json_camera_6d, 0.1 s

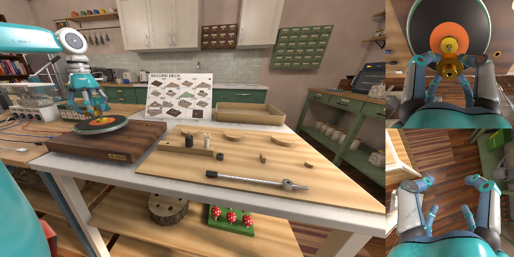R 533 -24 -83, 40 69 60, 36 49 -80, 76, tips 0 -45 123, 44 0 123, 0 44 123, -45 0 123. L -376 -69 481, 1 92 39, 85 -21 48, 46, tips 0 29 123, 29 0 123, 0 -31 123, -30 0 123. Base. Head 40 23. Camera 266, 0 -92 -39
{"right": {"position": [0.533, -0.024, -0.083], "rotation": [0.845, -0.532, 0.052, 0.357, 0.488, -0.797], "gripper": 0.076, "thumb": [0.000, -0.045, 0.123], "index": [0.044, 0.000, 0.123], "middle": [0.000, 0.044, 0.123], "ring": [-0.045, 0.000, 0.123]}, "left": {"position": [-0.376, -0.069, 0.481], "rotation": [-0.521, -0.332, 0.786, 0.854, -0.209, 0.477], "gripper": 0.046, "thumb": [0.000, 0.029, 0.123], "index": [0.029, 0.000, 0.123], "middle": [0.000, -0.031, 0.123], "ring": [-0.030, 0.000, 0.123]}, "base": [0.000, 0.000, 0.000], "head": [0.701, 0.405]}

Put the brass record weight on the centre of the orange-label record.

{"right": {"position": [0.533, -0.024, -0.083], "rotation": [0.845, -0.532, 0.053, 0.357, 0.488, -0.797], "gripper": 0.075, "thumb": [0.000, -0.045, 0.123], "index": [0.045, 0.000, 0.123], "middle": [0.000, 0.044, 0.123], "ring": [-0.045, 0.000, 0.123]}, "left": {"position": [-0.375, -0.071, 0.484], "rotation": [-0.521, -0.332, 0.787, 0.854, -0.211, 0.476], "gripper": 0.032, "thumb": [0.000, 0.016, 0.118], "index": [0.011, -0.001, 0.116], "middle": [-0.002, -0.011, 0.116], "ring": [-0.011, -0.001, 0.116]}, "base": [0.000, 0.000, 0.000], "head": [0.700, 0.405]}
